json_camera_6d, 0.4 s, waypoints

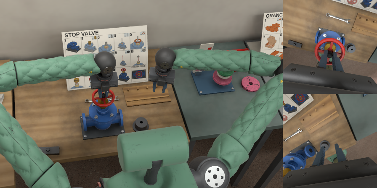R 80 -22 1859, -10 61 79, 99 13 2, 33. L -163 2 1761, -10 60 79, 97 -12 21, 16. Base. Camera 2437, 10 -61 -79
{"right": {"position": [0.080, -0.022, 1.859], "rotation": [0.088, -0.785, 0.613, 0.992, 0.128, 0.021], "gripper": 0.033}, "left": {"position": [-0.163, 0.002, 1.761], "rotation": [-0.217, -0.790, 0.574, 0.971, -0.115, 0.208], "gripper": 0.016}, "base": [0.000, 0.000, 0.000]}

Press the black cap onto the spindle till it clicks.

{"right": {"position": [0.080, -0.022, 1.858], "rotation": [0.088, -0.785, 0.613, 0.992, 0.127, 0.021], "gripper": 0.033}, "left": {"position": [-0.164, 0.008, 1.767], "rotation": [-0.218, -0.787, 0.577, 0.971, -0.116, 0.208], "gripper": 0.000}, "base": [0.000, 0.000, 0.000]}
